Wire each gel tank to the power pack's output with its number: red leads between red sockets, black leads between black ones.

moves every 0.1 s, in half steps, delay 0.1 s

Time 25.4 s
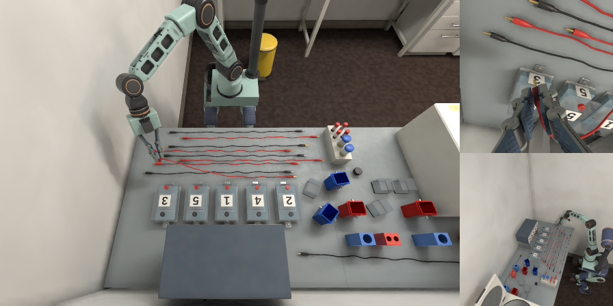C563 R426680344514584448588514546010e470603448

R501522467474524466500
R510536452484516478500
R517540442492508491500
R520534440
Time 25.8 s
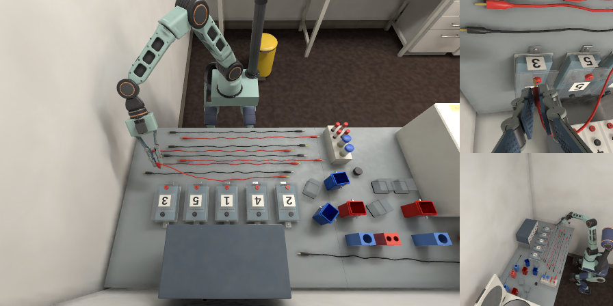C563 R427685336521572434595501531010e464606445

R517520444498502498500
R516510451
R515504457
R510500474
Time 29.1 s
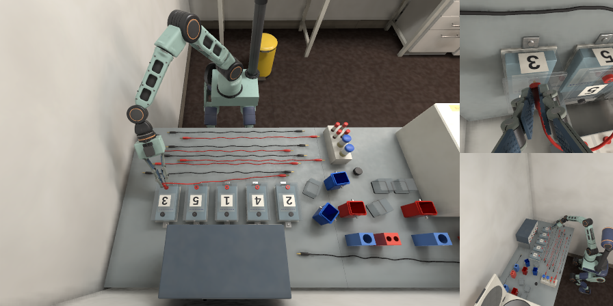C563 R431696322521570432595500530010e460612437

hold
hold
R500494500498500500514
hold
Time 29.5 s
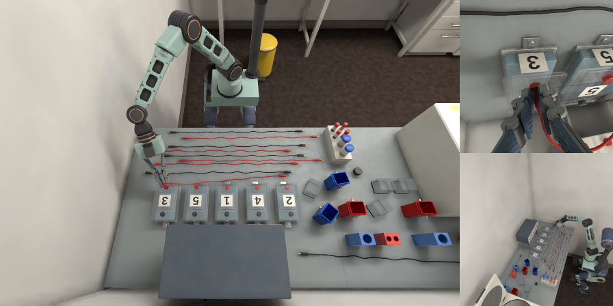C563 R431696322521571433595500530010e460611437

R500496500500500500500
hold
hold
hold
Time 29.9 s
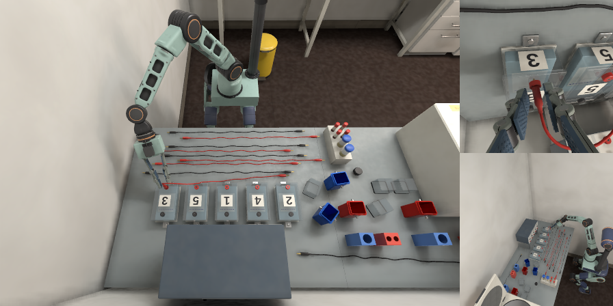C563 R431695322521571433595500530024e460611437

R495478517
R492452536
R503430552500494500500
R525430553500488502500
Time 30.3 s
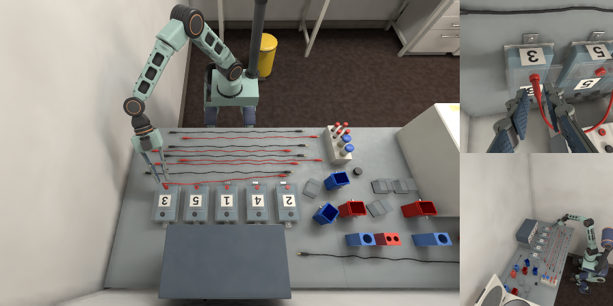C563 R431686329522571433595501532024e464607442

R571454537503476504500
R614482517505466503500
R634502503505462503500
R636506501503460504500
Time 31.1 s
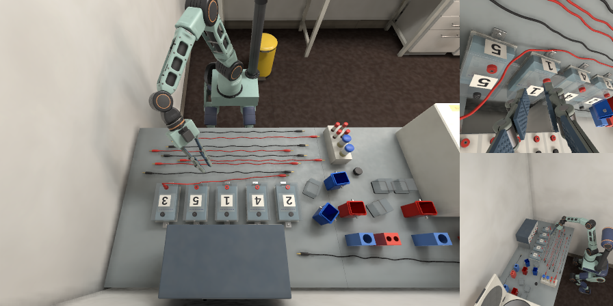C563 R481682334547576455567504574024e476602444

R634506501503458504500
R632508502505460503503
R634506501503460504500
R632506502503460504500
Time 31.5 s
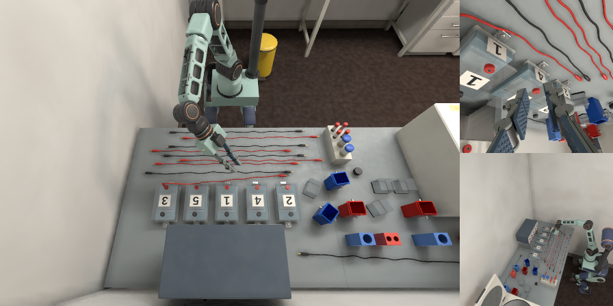C563 R510684334555578472541503591027e479604438

R632506500503460506500
R632510500503462504500
R628520500503464504500
R618534502503464504500
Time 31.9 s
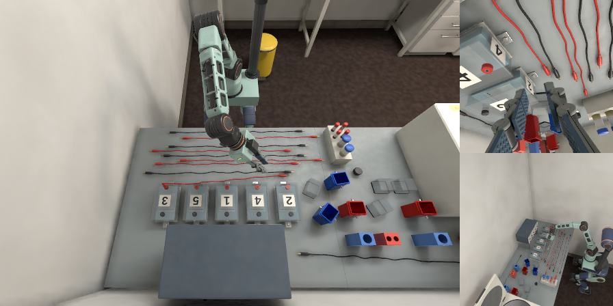C563 R538686335558581491513502599027e484609425

R592556503502472502500
R561572502502480500500
R537570502500486500500
R522558500498492500500
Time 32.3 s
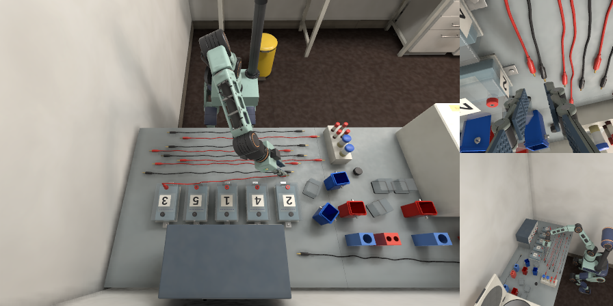C563 R554700335557582503495500600027e487617413

R511530502500496500500
R502510502
hold
hold
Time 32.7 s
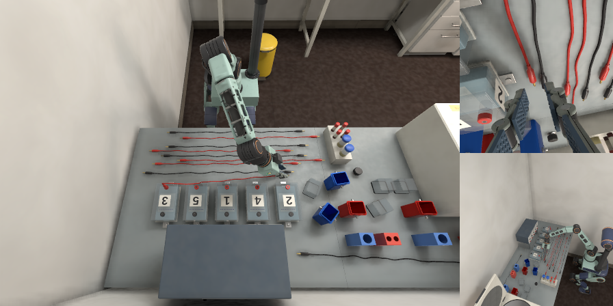C563 R555704335557582504493500600027e487619411

R502522498498506500496
R503542495498510500500
R502540498
R500524500500504500500
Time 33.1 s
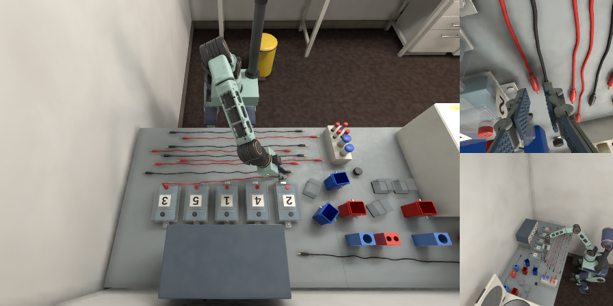C563 R555710335557582501498501600023e487619410

R500514500
R500510500
R500510500
R500510500500500500477
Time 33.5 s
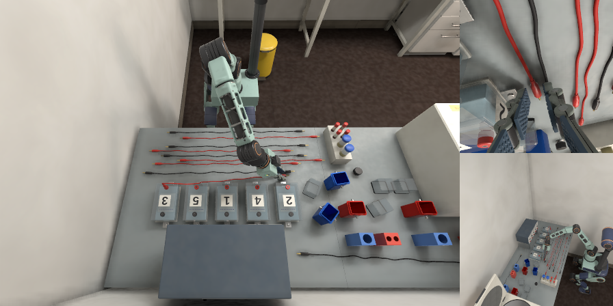C563 R555711335557582500499501600023e487620410

hold
hold
hold
hold
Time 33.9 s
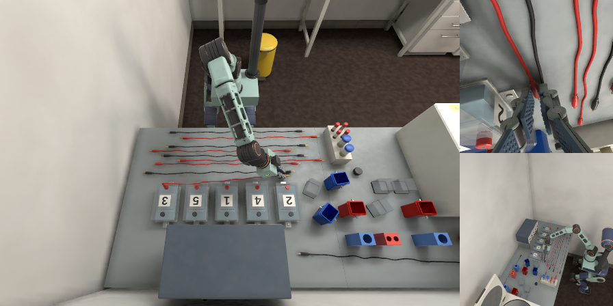C563 R555712335557582500498501600010e487620410

hold
hold
hold
R487482496498504502500
R473452496498510502500
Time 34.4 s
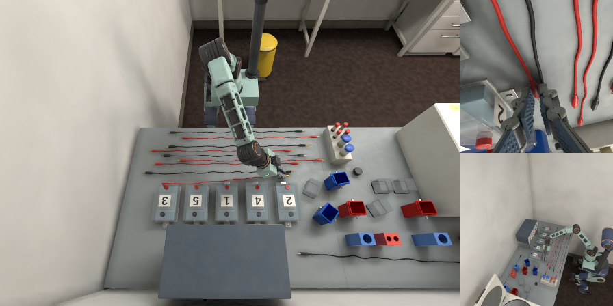C563 R555711335557582500499501600010e487619411

R459420499500516500500
R449406497500524500500
R435408489500538500500
R424418485500548500500
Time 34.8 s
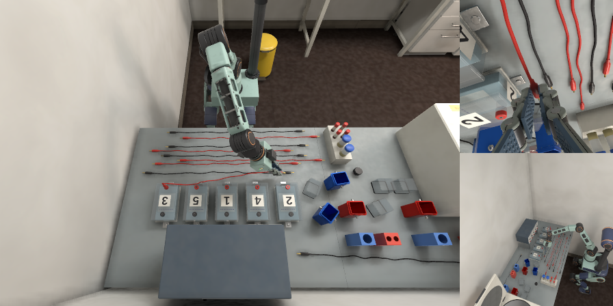C563 R546694334556582490514502599010e486609424

R420438481500556498500
R423454479500558498500
R429466478500558500500
R431470477500558502500
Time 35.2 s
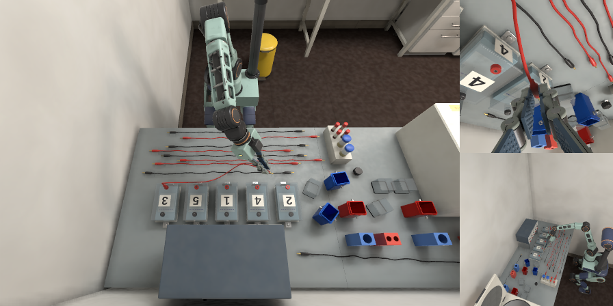C563 R529682330549581468554501584010e488602438

R432470479500558500500
R430470480500558500500
R429470476500558500500
R428472472500558500500
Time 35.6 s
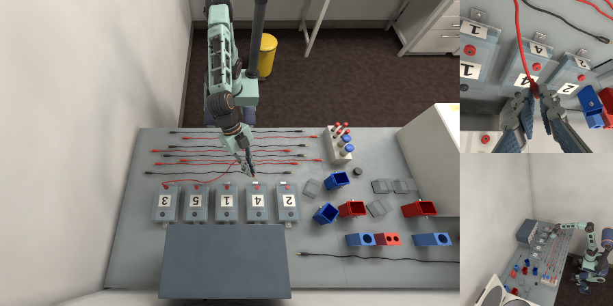C563 R513675325531581450584501554010e492599446

R428476460500558502500
R432480445500556502500
R445494418500548500500
R462508399500536500500
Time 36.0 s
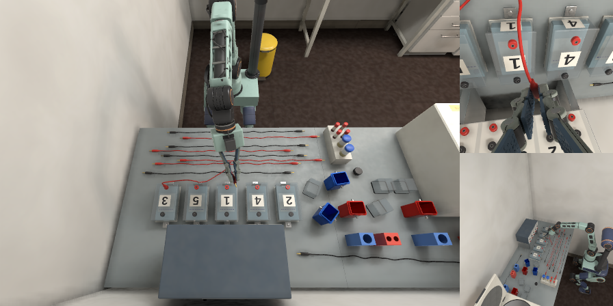C563 R499670315508581443599501515010e493601439

R481518402498522500500
R495518414498512500500
R501514433498506500500
R501514449498504500500
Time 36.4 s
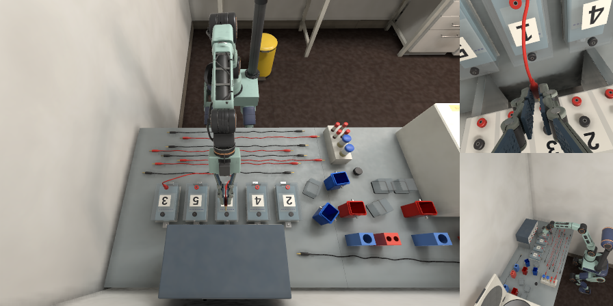C563 R495673295500582442600501500010e494610421

R500506474
R501502492
hold
hold
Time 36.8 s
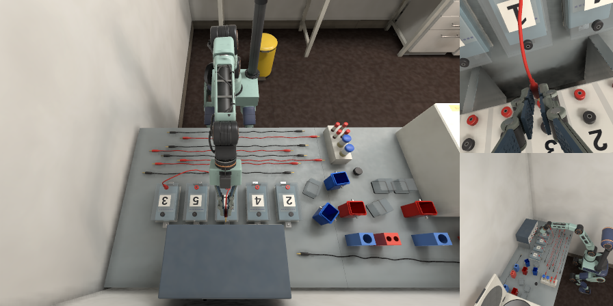C563 R495674290499581441600501499010e495612419

R501502494
R502504487
R504506485
R502502486
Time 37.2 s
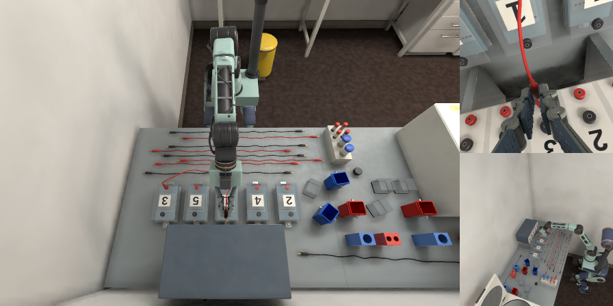C563 R495675288499581442600501499010e495613417

R500500486
R500500486
R500500488
R500500488
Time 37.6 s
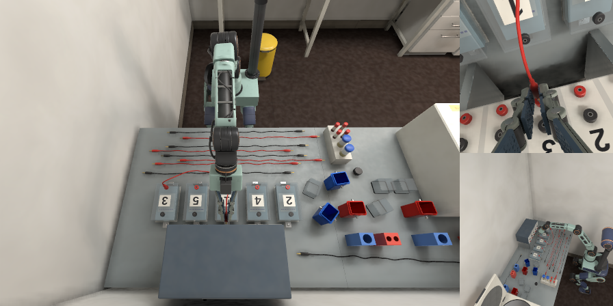C563 R495675286499581442600501499010e495616414

R500500488
R501500492
hold
hold
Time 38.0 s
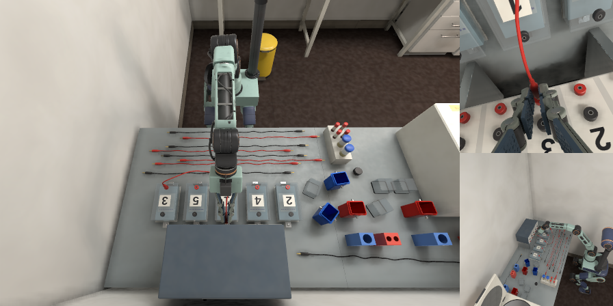C563 R495675285499582442600501499010e495616413

R500500486
R500500476
R501500467
R500500464
R501502469
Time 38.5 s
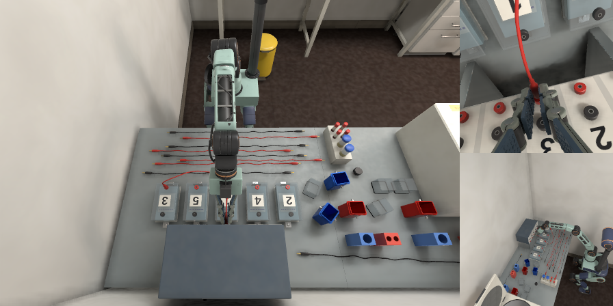C563 R495675283499583444600501499010e495620409

hold
hold
hold
R501502484
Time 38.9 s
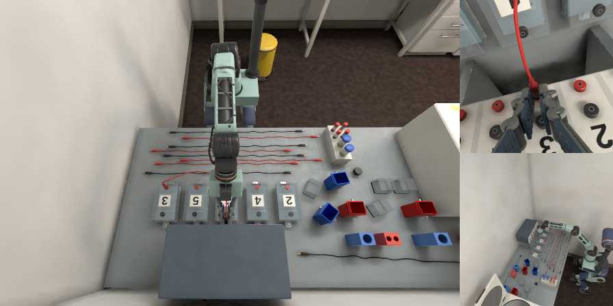C563 R495674282499583444600501499010e495621408

R500502488
R500502478
R501502467
R500502465
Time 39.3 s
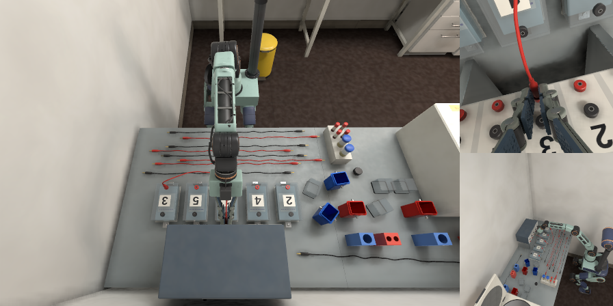C563 R495674282499583444600501499010e495621408

hold
hold
hold
R500502486
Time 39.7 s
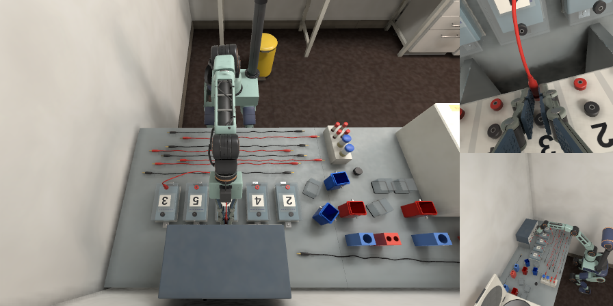C563 R495675281499583444600501499010e495622407

R501502496
R500502500
R501502504
R501502504
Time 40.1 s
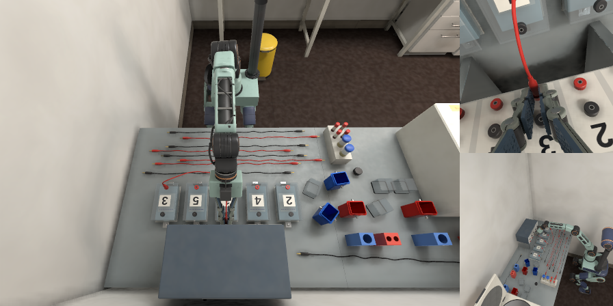C563 R495675281499581441600501499010e495619410

hold
hold
R501502504502500500514
hold
hold
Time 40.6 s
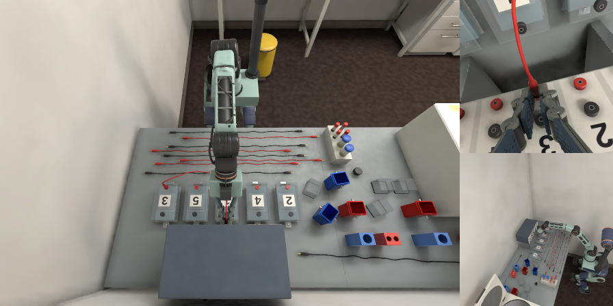C563 R495675282499581442600501499012e495619410

hold
hold
hold
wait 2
R500474514
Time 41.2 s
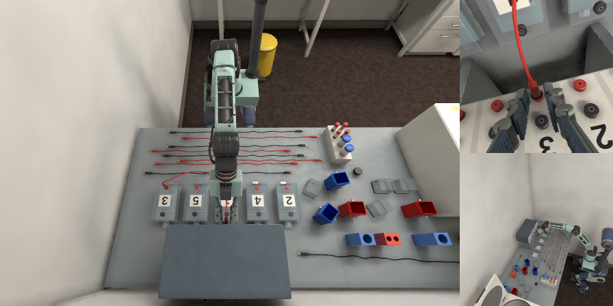C563 R495675282499581442600501499024e495619410

R501446530
R505426554501504496500
R514434569509510492500
R527460587517520483500
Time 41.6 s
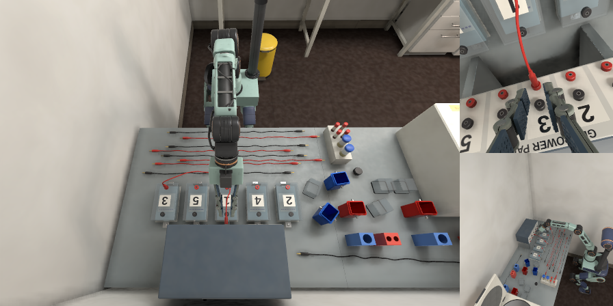C563 R497662292499583443600498496024e496611419

R541496597526530473500
R548518601531536468500
R549528597533538468500
R548532593533538468500
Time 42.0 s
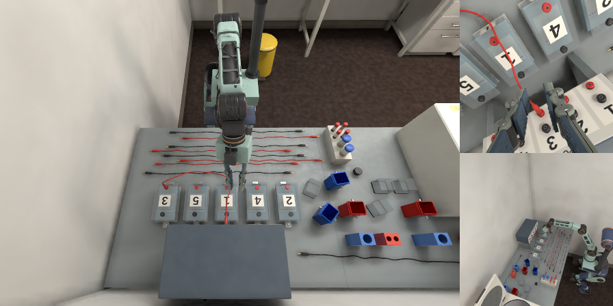C563 R506663313507591460593480469024e498606429

R548532591533536468500
R548530593535536468500
R550532591535538468503
R555534586533538468500
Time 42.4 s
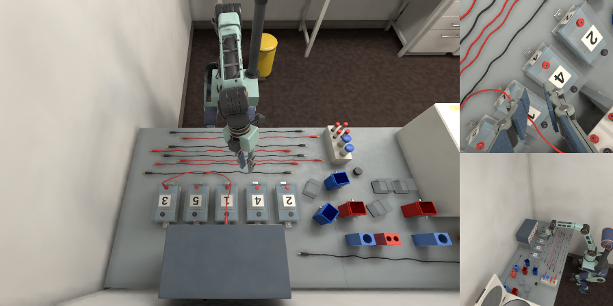C563 R517670333521596479574471440026e498602435

R558536577533536468500
R564540564533536466500
R570544551533536466500
R579548537533538468500
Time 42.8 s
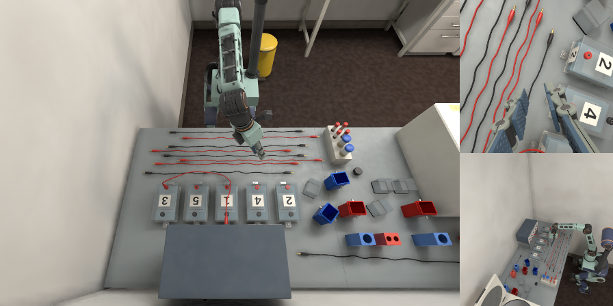C563 R530679347540591493547472416027e498601439

R585552520531536468500
R589558509531536468500
R585560502529534469500
R579562499526532473500
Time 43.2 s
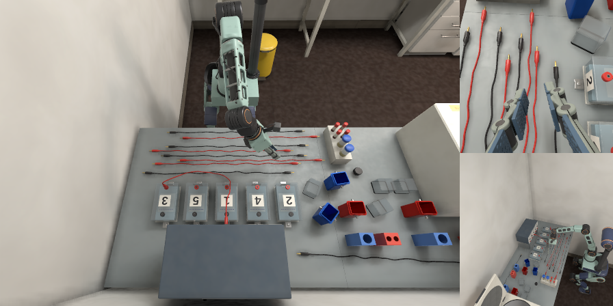C563 R549691350560580499517487402027e499604432

R565564499523528478500
R549560500515520483500
R532550499510514488500e491518469
R516528499505508493500
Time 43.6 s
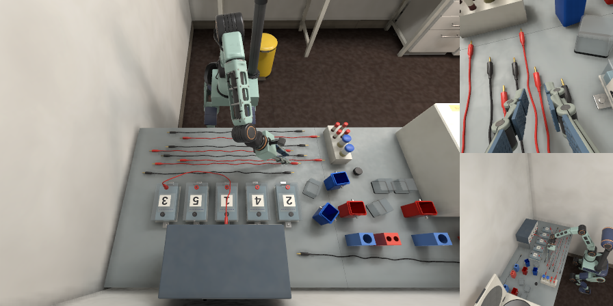C563 R560703350569572499500499400027e499608425

R504510499
hold
hold
R516510499500500500497
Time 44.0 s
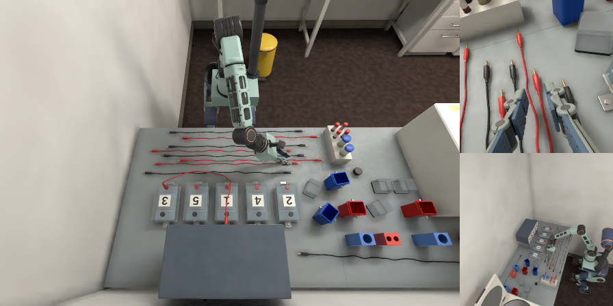C563 R561705350570571499499499400027e498608424

R534520498500500500496
R542526497
R538522498
R524520500
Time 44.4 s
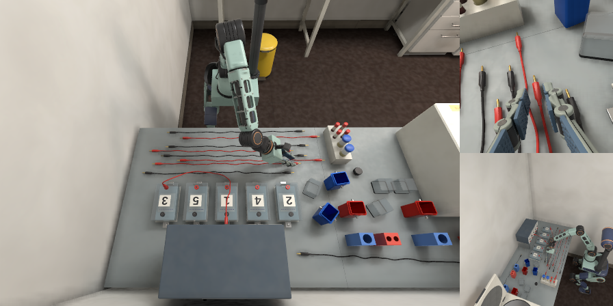C563 R569709350570571499499500400023e500611421

R514518500
R504514499
R500510500
hold
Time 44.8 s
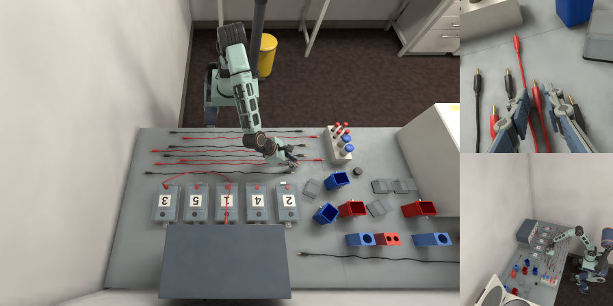C563 R571712350571571499499499400023e501612419

hold
R500508500498500500477
hold
hold
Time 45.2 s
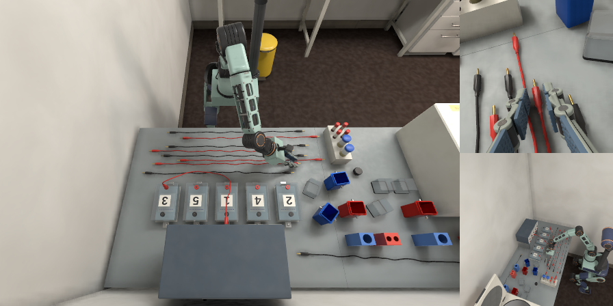C563 R571712350571571499499499400017e501612419

R499508496500500502500
hold
hold
hold
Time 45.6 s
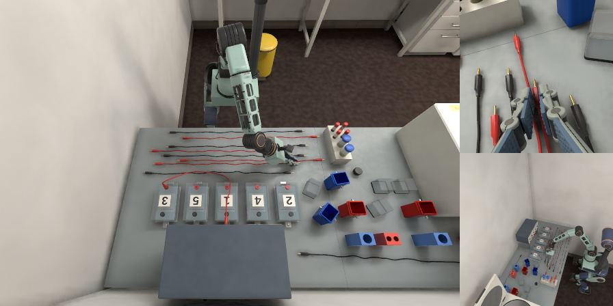C563 R571712350571571500499500400010e501612419

hold
hold
R483484497495498507500
R467458498492494514500
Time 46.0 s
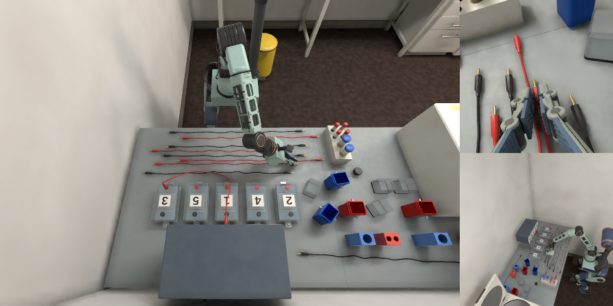C563 R569711350569572499500499400010e501611420

R458432501487488518500
R451424500484482525500
R455434500479478534500
R461450497476476541500
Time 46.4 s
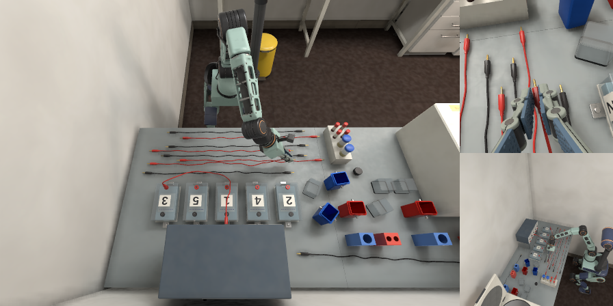C563 R560696350555583497513487402010e502605431

R467462496475474543500
R469468495475472543500
R473474495475474543500
R475476494473474543500
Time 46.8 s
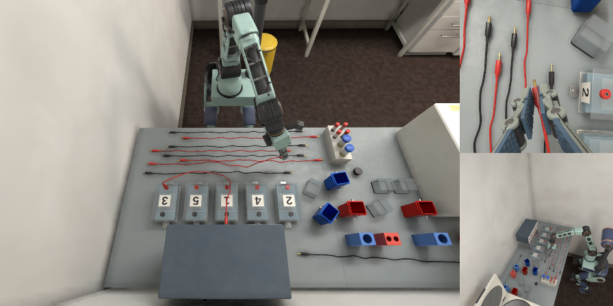C563 R553689349528595488538477410010e506602438

R477476494473474543500
R477478496473474543500
R479480495475474543500
R479480494475474541500
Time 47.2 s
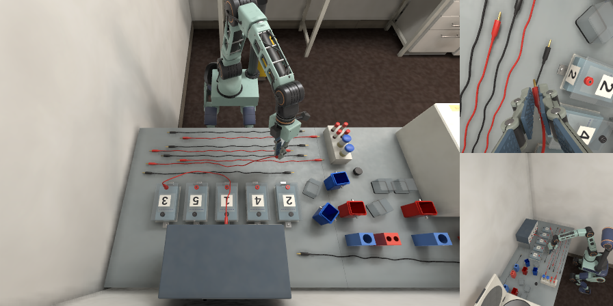C563 R548684348501596471562477425010e509600445

R476482490473474541500
R474482490473474543500
R473486484473474543500
R470490479475474541500
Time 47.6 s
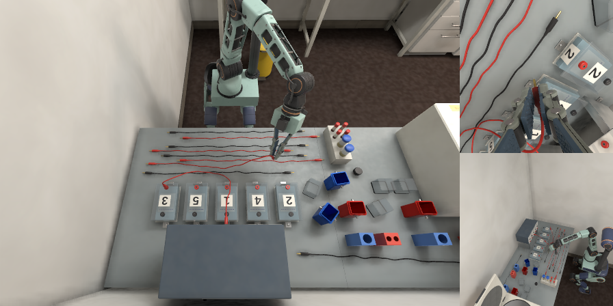C563 R543680345480585451581486443010e510598451

R465506463478476538500
R463520451481480532500
R466534445487488520500
R471536446493494509500
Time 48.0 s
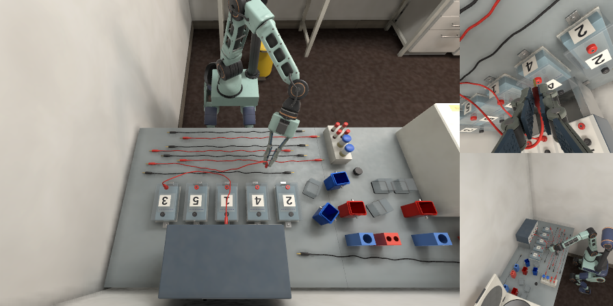C563 R536684336471572437590499457010e512599448

R475530447496498503500
R475518449
R476508453
R479504461500500500500
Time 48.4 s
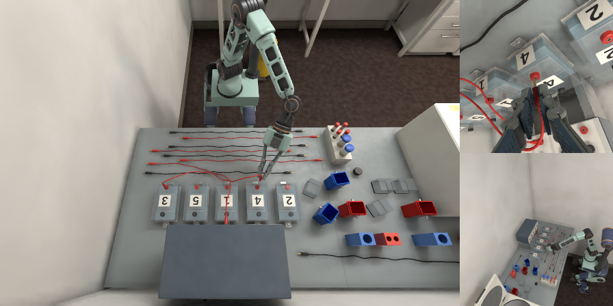C563 R530688325470570436590499457010e514602440

R488502476
hold
hold
hold
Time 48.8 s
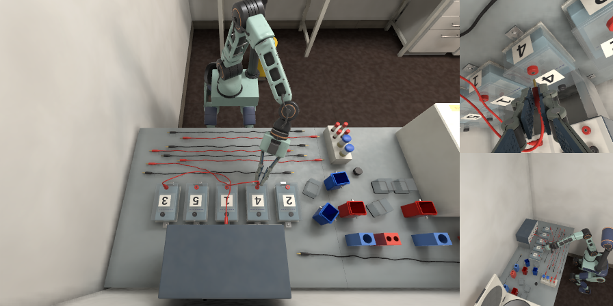C563 R529689322470570435590499457010e515603438

hold
R502508502
R504516501
R502518500
R500516500
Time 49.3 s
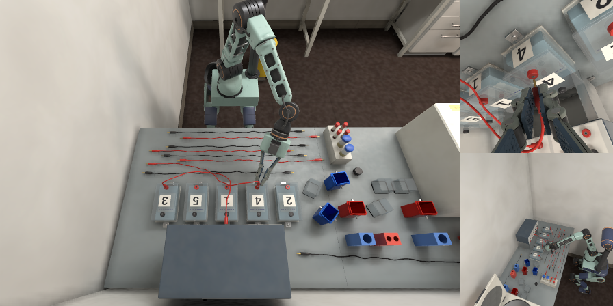C563 R529691322470570435590499457010e515603438

R500514500
R500514502
R500508500
hold
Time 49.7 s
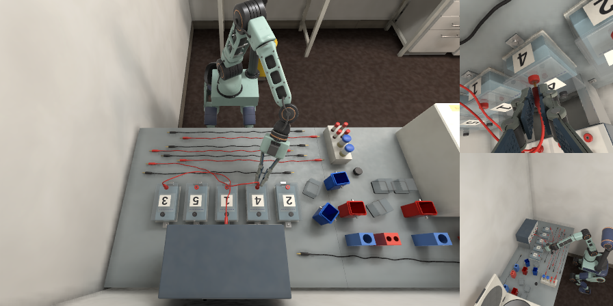C563 R529693322470570435590499457010e516604437

hold
R500518500
R500530500
R500536500
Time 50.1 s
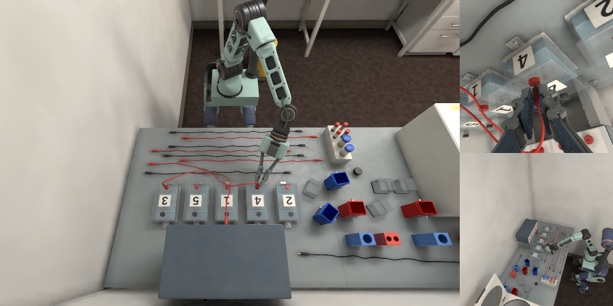C563 R529694322470569435590499457010e516604437

R500542500
R500536500
hold
hold
